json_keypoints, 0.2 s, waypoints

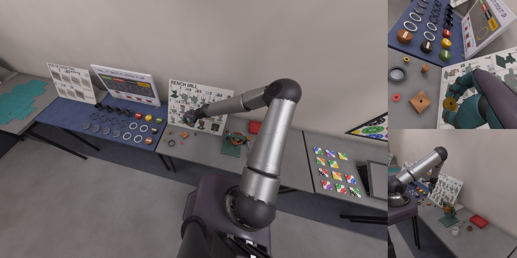R 480 334 974, 1 2 -100, 33 94 2, 20, tips 15 30 124, 24 65 125, 6 66 125, -10 43 56, -22 41 51. Base. Camera 9 173 1718, 50 14 -85, 26 -97 0
{"arm": {"points": [479.3, 332.1, 1094.5, 473.7, 315.2, 974.1, 487.0, 352.7, 974.8], "thumb": [15.3, 30.4, 124.1], "index": [23.6, 64.6, 125.5], "middle": [6.5, 65.8, 125.4], "ring": [-9.8, 42.6, 56.0], "little": [-21.9, 41.4, 51.1]}, "base": [0.0, 0.0, 0.000]}

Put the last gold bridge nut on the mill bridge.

{"arm": {"points": [472.3, 266.8, 1120.7, 467.1, 256.8, 1000.5, 477.7, 279.5, 1000.8], "thumb": [15.9, 42.1, 120.8], "index": [22.7, 59.8, 124.0], "middle": [6.2, 60.8, 123.6], "ring": [-9.9, 42.0, 56.2], "little": [-21.6, 41.4, 51.0]}, "base": [0.0, 0.1, 0.000]}
